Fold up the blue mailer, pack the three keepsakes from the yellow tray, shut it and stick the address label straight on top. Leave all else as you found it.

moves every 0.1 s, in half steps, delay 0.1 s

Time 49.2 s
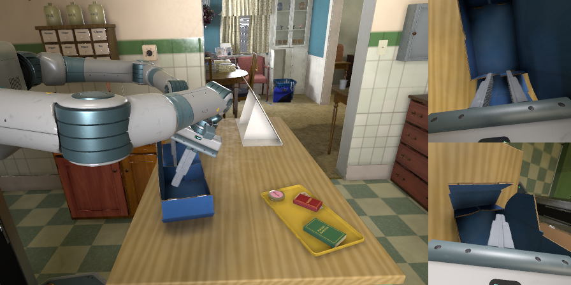C523 R468599414454588496412454506000e451534346 L466615468502597475401497483035e417542554

R524464424474582520500
R525488405470590523500
R525502396467594524500
R525508396467594524500
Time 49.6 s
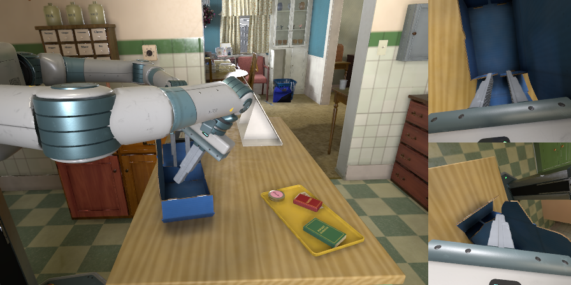C523 R472593402444583507431449551000e449529339 L466615468501597475401497483035e417542554

R525512400467594524500e472508436
R525522409468590522540e475512444
R517548437476568517540e484520467
R509574471486540510532
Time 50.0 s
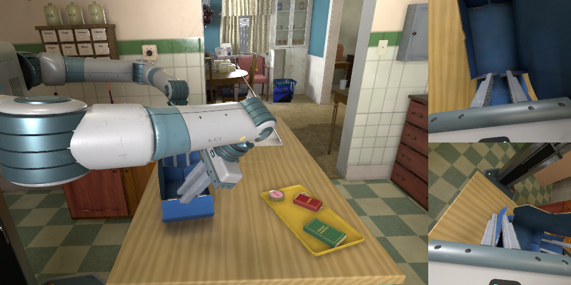C523 R477596386442578523474455585028e444531327 L466615468501597476401497483034e417541554

R501586498
R497582514
R492550532
R489518551
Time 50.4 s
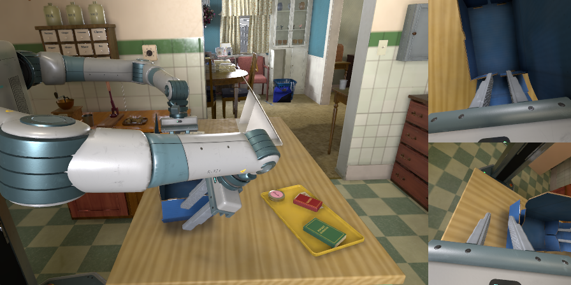C523 R477609385442576527486458589045e443537326 L466615468501597476401497483034e417541554

R485490571
R483482584e520490540
R481486592e520494544
R482496595e522502552
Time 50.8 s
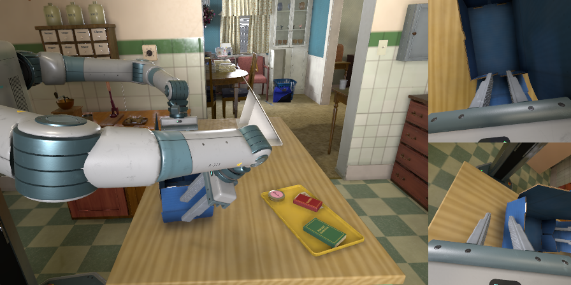C523 R475609396442577527485458590045e445538330 L466615468501597476401497483034e417541554

R483510593e520512556
R483522584
R487530563
R491534543496500498500
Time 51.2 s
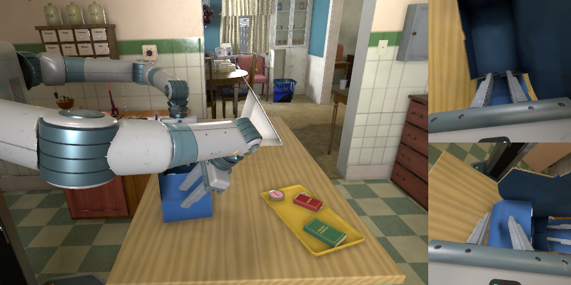C523 R473610410442577527485458590045e448539338 L466615468501597476401497483034e417541554

R494534533478500495500
R493540526455500492500
R494538520442500490500
R497536510437500487500e526478606
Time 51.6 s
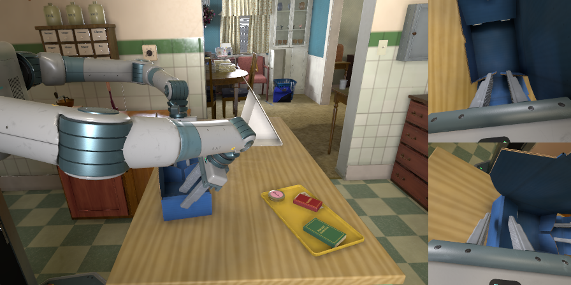C523 R472616416443581516485471594045e451540346 L466615468501597476401497483035e417541554

R498536499440500489500e518482600
R498534495445500489500
R500528491453500491500
R501522489459500492500
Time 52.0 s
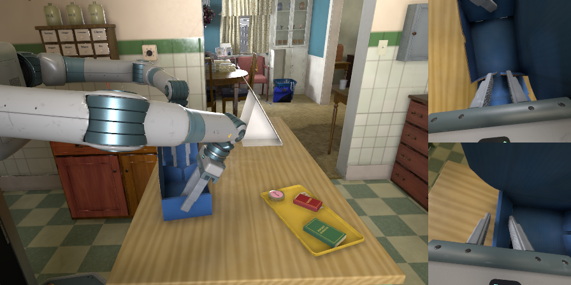C523 R472622416448585489484504599045e454536361 L466615468501597475401497483034e417542554

R501510480471500494500
R502502474484500496494
R502498474 L498504499
R503498481498500499494
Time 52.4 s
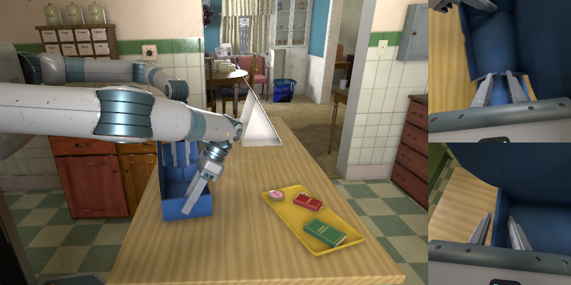C523 R473624414450583476484519597039e455536369 L466615468501597475401497483034e417542554

R500498491500500500494
R500498496500500500494
R499498497500500500494
R499498497498500499494
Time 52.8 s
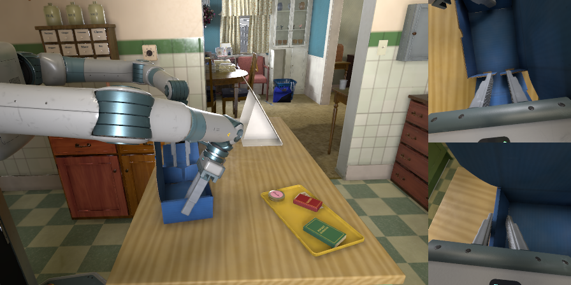C523 R473623412450583476485519597030e455536368 L466615468501597475401497483035e417542554

R498500499498500499494
R498500499498498499494
R497500501496498498494
R497500501496500498494
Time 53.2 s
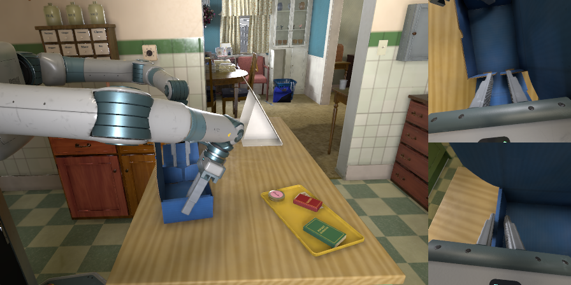C523 R473623412450584477484517597021e455536367 L466615468501597475401497483034e417542554

R497500501496500498494
R497500501496500498494
hold
R497502501496500498494
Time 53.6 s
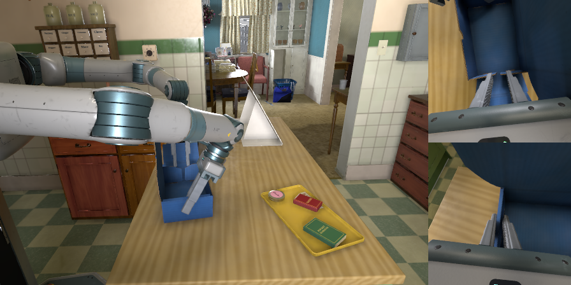C523 R473623412450584477484517597016e455536367 L466615468501597475401497483035e417542554

hold
hold
R497502501494500499504
R497500501496500500500
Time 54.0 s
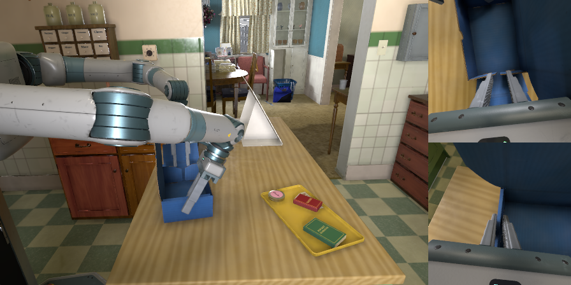C523 R473623412450584479485515598014e455536366 L466615468501597476401497483035e417542554

R496502500496500498500
hold
R496506498486498497504
R496508498475498496500
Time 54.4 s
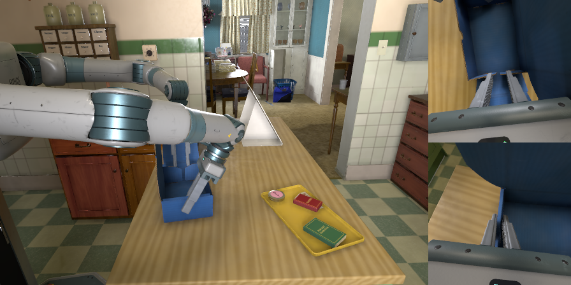C523 R473623412450584481485513598013e455536365 L466615468501597476401497483035e417542554

R497510496464500495500
R497512494456500493500e503502590
R497512494452500493504e498504594
R496512491448498491504
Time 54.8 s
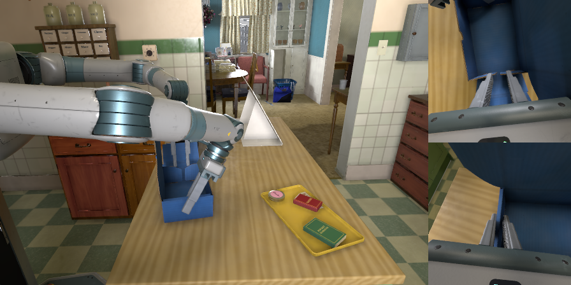C523 R473623412451583473485522596017e455536369 L466615468501597476401497483034e417542554

R496512491450498492504
R496512491455498492504
R495512493461498493504
R495512493467498494504
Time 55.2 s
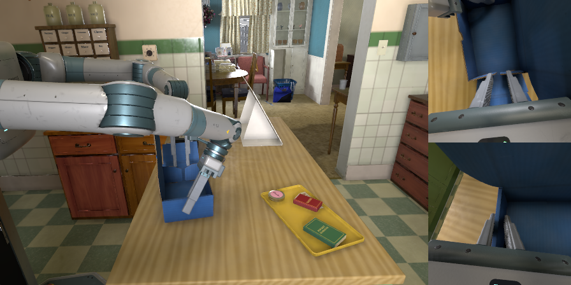C523 R474623412452580463485534593023e455536376 L466615468501597476401497483034e417541554

R495512493471498494504
R495512493475498496504
hold
R494510495478500495504
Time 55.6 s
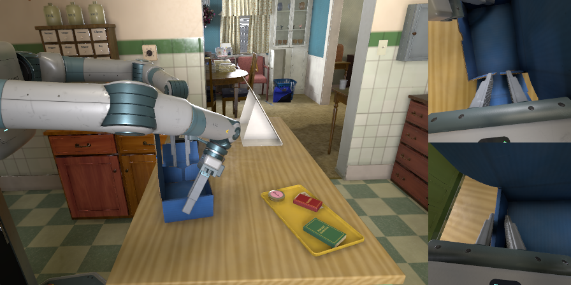C523 R474623411453578460485538591026e455536379 L466615468501597476401497483034e417541554

hold
hold
hold
R494506495 L505474503496510498500
R494502495 L512440502494524495500
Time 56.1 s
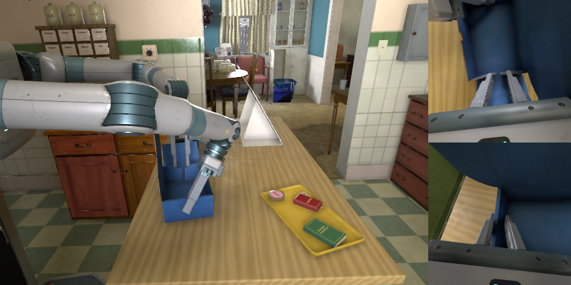C523 R474623411453578459486539591026e455536380 L466615468501597475401497484034e417541554

L519404503491536491500
L521384504489546490500e502448505
L512394515485558485500
R495506493 L501418532482570484500
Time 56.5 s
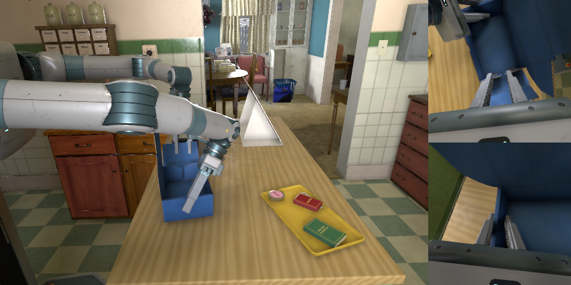C523 R473623412453578458486540591026e455536380 L469601468500596470400501504034e417536556

L487454552479582480500
L477482565477590479500
L470498575477594479500
L467504575475594478500e458532541
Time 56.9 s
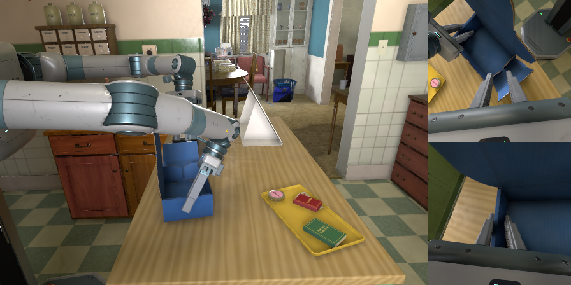C523 R473623412453578458486540590026e455536380 L467593476494592461413515547034e412536562

L466506577476594476500
L464510578476596476511
L466514575476596476500
L468524565477590479500
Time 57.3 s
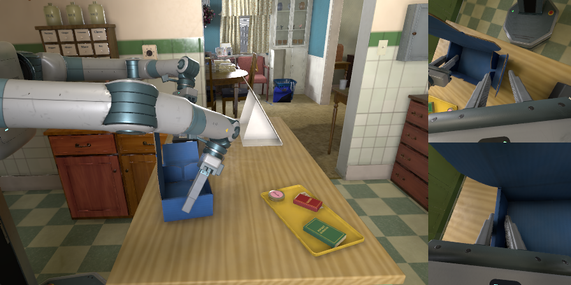C523 R473623412453578458486540590026e455536380 L462594489483587455451532581045e405541569

L479548541485566485500
L487574516e500536491
L495586497
L498578486
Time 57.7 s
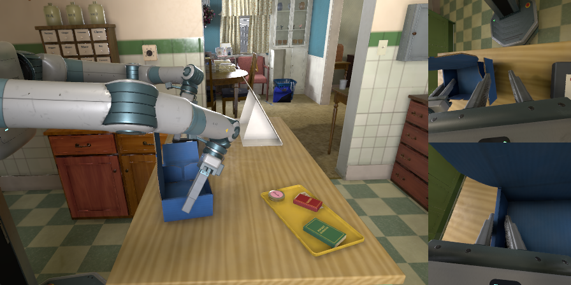C523 R473623412453578458486540591026e455536380 L458603496474585455484542589045e403547570

L503548468
L508516450
L511494431
L513484419
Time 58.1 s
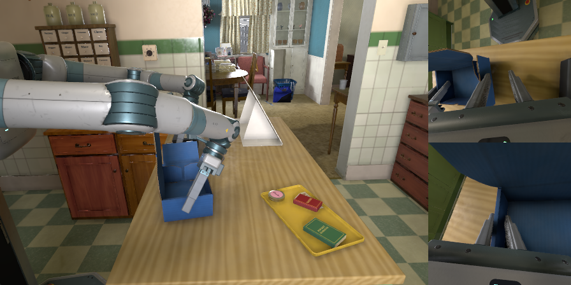C523 R473623412453578458486540590026e455536380 L459610491473585455485542589045e405551567

L515488411e545500449
L515498406e548502442
L514512408e545510440
L511524418e539518442
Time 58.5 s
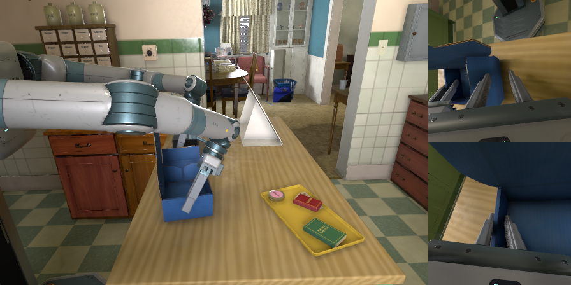C523 R473623412453578458486540591026e455536380 L462609477473585455485542589045e411551560

R498508495484496496500 L508530437e526522455
R500510496484496496518 L504534457502500501500e523518460
R501506498 L504534466521500504500
R498498499489498499500 L502540474544500507500
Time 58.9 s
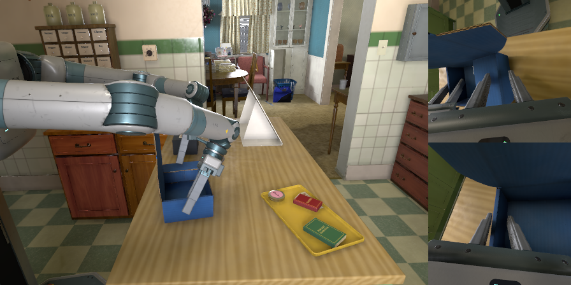C523 R474624411453577457485542590044e455536380 L463613467473586456484541590046e416554552

R499482502506498501500 L500538482559500508500
R497472501525498504500 L498536490564500511500
R496456503542500506500 L497534501561500509500
R497446505554500508500 L497532505556500509500
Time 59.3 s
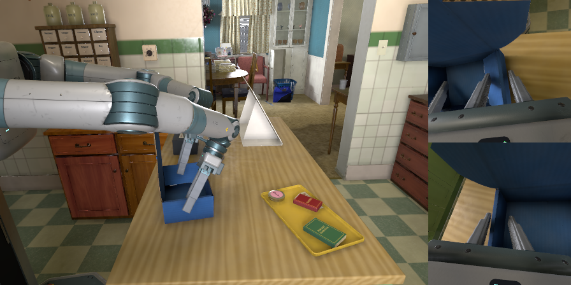C523 R474622412453579460484537591044e455535379 L464620464468593483483512598046e425550538

R507440508558500510500e495476402 L497528510548500507500
R514438507558500510500e494486416 L496520512542500506500
R517432498554500510500e494486420 L494510520528500503500e514490456
R511430483547500509500e488488419 L493502526515500501494e505492487
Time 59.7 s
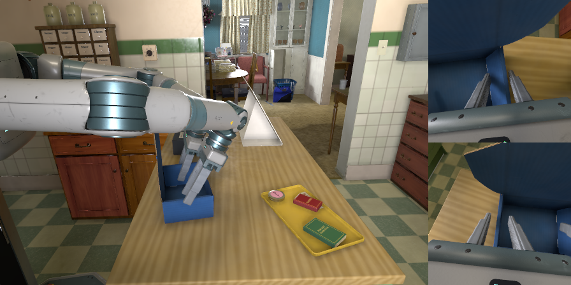C523 R475612413449585486483506598044e455531363 L464624465464593508483485597046e431547524

R509438466537500508500 L494496524e501492503
R506452454527502505500 L494496515503500499494
R505466446519500503500 L496496507498500499500
R506474449514500503500 L499496502496500498494
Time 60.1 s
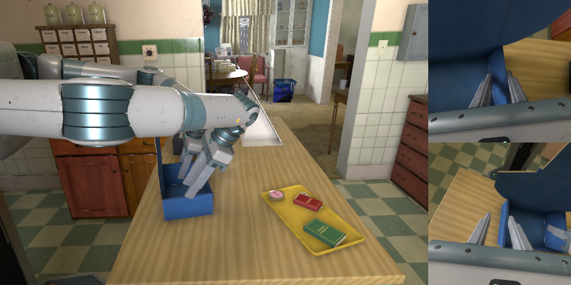C523 R477603407446584504483485597044e452528349 L463624468464592512483481597035e432546523

R503484463510500503500 L498498499496500500500
L497502501498500499494
L496502503506500501500
L497506505519500503494
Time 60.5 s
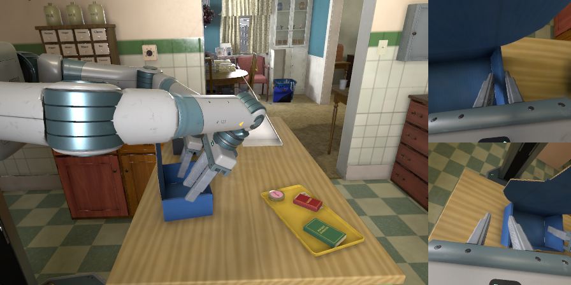C523 R478601401445583509483479596044e450528342 L463624468464593509483484597025e431546525

L496506507529500504500
L496510507537500506494
L496510507539500507500e522488410
L495510509539500507500e521482407
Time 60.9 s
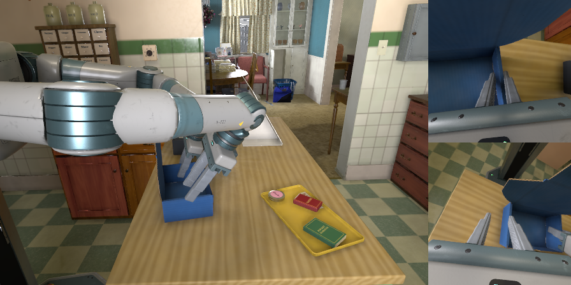C523 R478601402445583508483479596044e450529342 L463624469462590520484473595021e433545519

L495510509537500506500e517482412
L494510511536500505500e514490417
L495510509531500505500e508498428
L494510508528500503494
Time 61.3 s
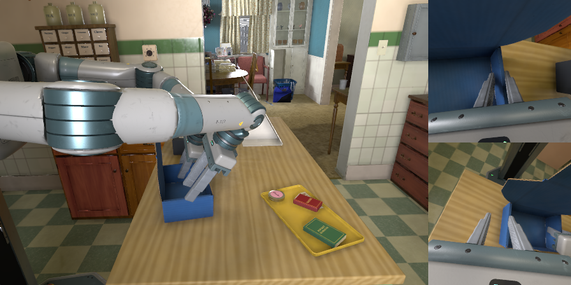C523 R478601402445583508483479596044e450529342 L463624469461588528484464592024e435541511

hold
hold
L494510508523500503504
hold
